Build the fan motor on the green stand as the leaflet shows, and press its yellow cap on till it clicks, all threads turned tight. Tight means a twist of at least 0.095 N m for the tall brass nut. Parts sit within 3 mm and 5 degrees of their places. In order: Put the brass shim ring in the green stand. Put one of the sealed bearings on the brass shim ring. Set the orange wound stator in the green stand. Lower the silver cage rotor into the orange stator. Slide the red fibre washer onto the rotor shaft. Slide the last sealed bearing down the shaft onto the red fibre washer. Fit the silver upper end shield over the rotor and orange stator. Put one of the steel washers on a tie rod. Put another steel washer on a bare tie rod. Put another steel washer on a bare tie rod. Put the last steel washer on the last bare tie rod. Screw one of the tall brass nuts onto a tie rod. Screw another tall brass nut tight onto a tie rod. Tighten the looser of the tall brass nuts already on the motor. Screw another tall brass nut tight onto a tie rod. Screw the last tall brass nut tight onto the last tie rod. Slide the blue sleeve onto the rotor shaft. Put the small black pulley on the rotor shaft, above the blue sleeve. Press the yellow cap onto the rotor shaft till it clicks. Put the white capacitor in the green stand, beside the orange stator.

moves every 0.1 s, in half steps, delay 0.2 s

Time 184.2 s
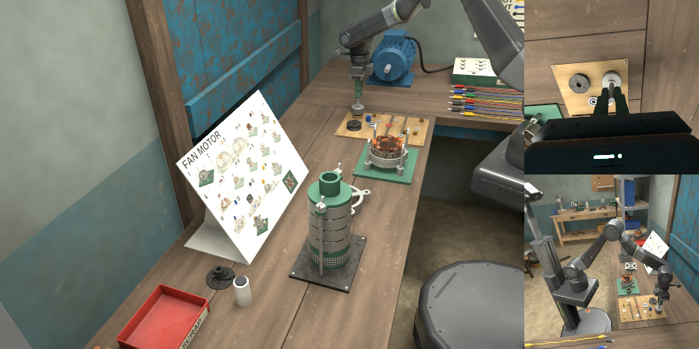C534 R575660603500600500540500592011e616546540

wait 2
R502484499
R501466497
R500444493
R502430485
R504430462
R506438437
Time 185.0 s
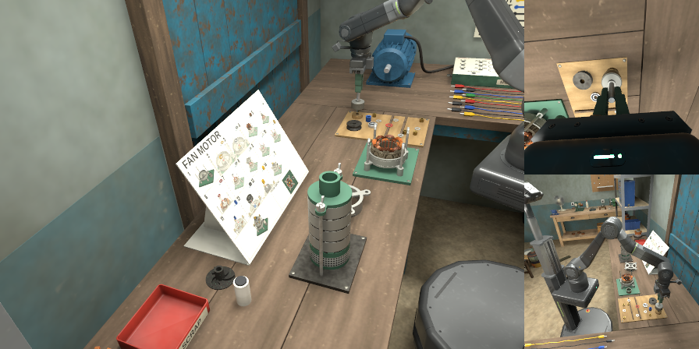C534 R575653602500600500540500592011e618544538

R506446416
R508452403
R510460395
R510466392
R509470390
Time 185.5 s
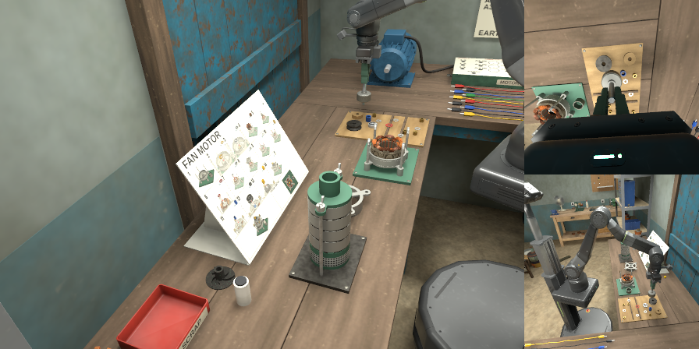C534 R576639582500600500540500592011e626531524

R508472391
R509474390
R509476390
R509480390
R509484390
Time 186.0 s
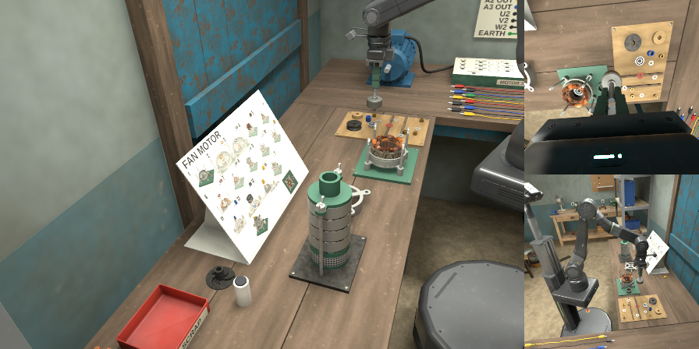C534 R578632556500600500540500592011e636521506

R510492392
R509500398
R507512418
R506526437
R503540463
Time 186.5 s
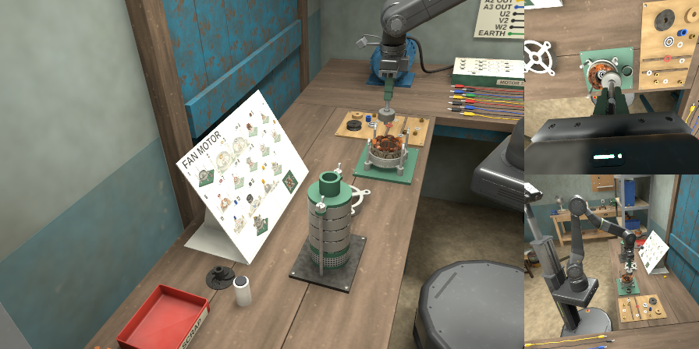C534 R581630524500600501540500592011e647516493

R502548485
R501540497
R502528499
R502512499
hold
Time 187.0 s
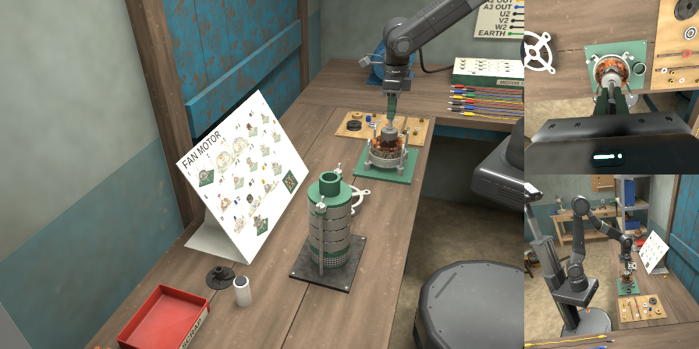C534 R581641518500600500540500592011e642517491

R503496501
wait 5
R501498502
hold
R503496501
hold
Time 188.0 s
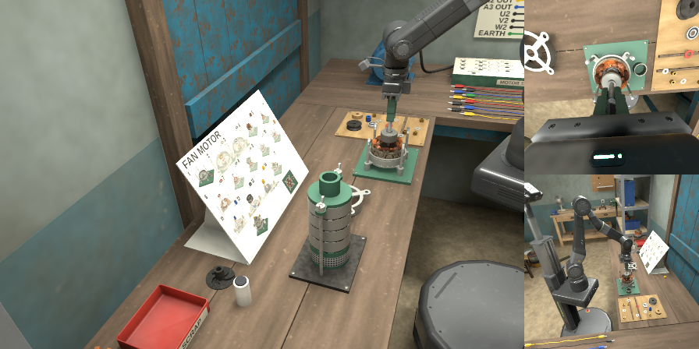C534 R581643518500600500540500592011e641518491

R503498501
R503508501
R503518501
R501522502
R501518502
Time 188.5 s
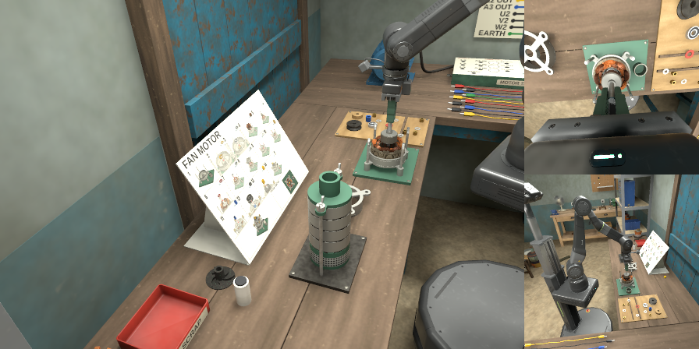C534 R581644518500600500540500592011e640518492

R502512499
R502508499
hold
R503498501
hold
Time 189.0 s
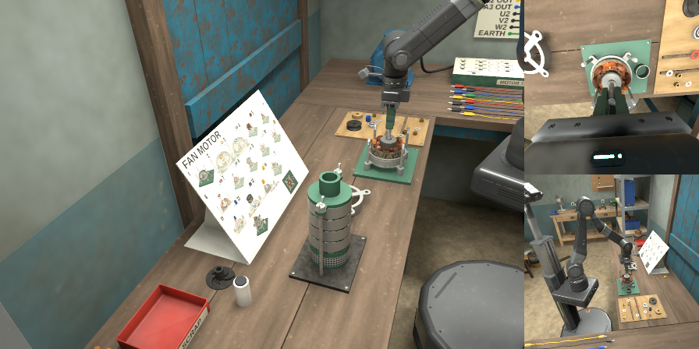C534 R581649518500600500540500592011e636520492

hold
R502504499
R502512499
R503516501
R503516501
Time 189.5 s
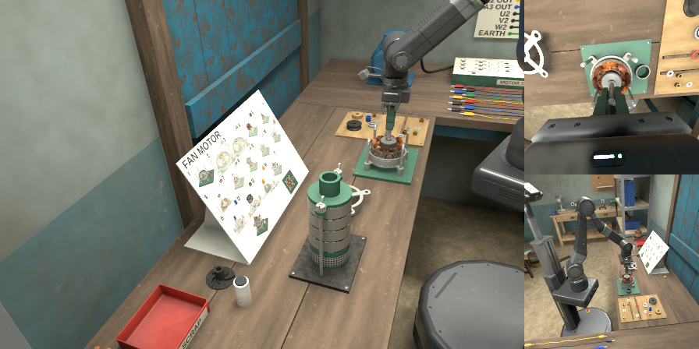C534 R581650518500600500540500592011e635520492

R503512501
R502508499
hold
hold
hold
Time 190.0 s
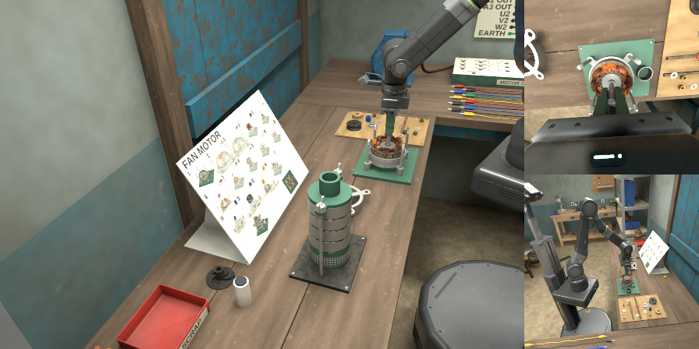C534 R581654518500600500540500592011e631521493

R503502501500500500515
hold
hold
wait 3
R502490499
R500474500
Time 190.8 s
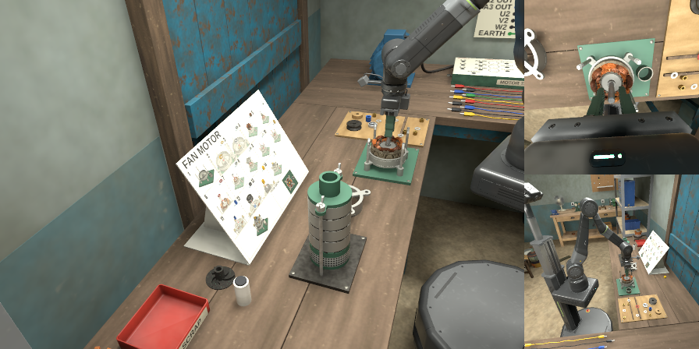C534 R581654518500600500540500592026e631521493

R501458502
R503448501
R505452508500500500511
R508468521
R514490545
